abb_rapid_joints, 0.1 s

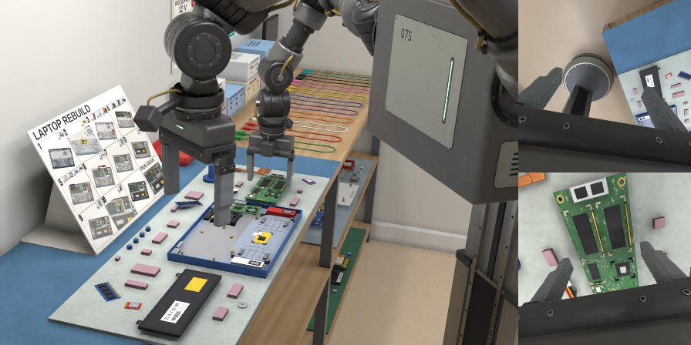R joints 53 100 -117 96 -27 0 30, 134 -678 44, 0 0 -100, -82 58 0, 94. L joints 132 6 -137 100 -43 35 -160, 531 124 371, 0 0 -100, 34 -94 0, 110. Torso joints 842. Base. Camera 742 982 766, -31 -88 -37, -95 31 4
T_ROB_R: MoveAbsJ [53.0,99.6,-116.6,96.4,-26.6,-0.1,30.3], vmax, fine, tool0;
T_ROB_R: g_MoveTo 94.1;
T_ROB_L: MoveAbsJ [132.2,6.5,-137.1,100.1,-43.3,34.9,-159.7], vmax, fine, tool0;
T_ROB_L: g_MoveTo 110.0;
Set_torso [841.8];
Set_base [0.0,0.0,0.0];

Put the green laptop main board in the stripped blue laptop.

T_ROB_R: MoveAbsJ [52.9,99.5,-116.7,96.4,-26.4,-0.2,30.4], vmax, fine, tool0;
